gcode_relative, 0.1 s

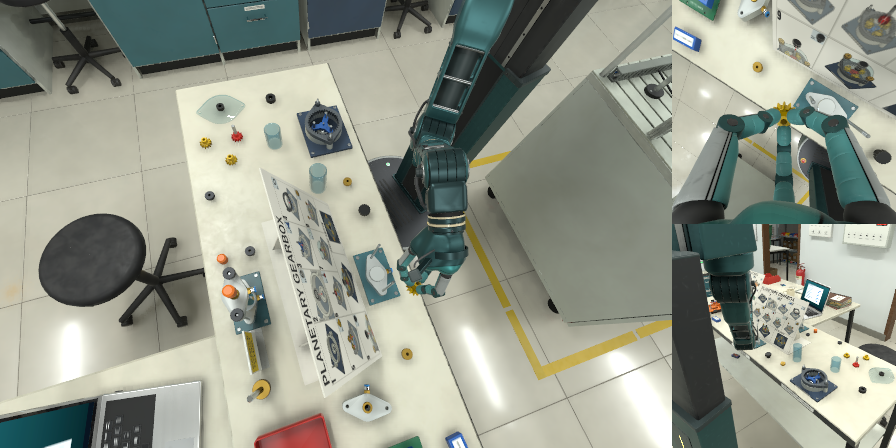R 445 384 178, 26 27 -93, -21 -92 -32, 11, tips 0 -14 152, 11 7 151, -12 7 152. Base. Camera 681 379 787, -24 -29 -93, -86 51 6

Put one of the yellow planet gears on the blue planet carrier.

G91 G1 X-3.2 Y-23.3 Z0.6 A-0.3 B-0.1 C-1.2 S0.2
